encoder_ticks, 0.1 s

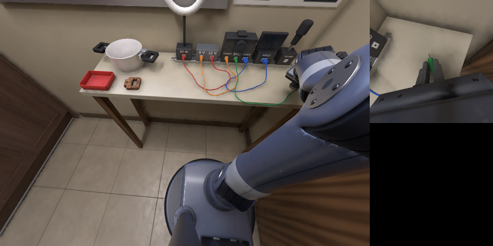R joints 29 11 96 -28 36 42, 457 -294 841, 40 -54 -74, -81 -59 0, 12. Torso joints 218. Base. Camera 8 159 1228, 51 4 -86, 8 -100 0
2381,2177,3143,1728,2460,2526,12,218,0,0,2048

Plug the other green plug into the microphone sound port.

2408,2180,3123,1866,2426,2315,0,218,0,0,2048
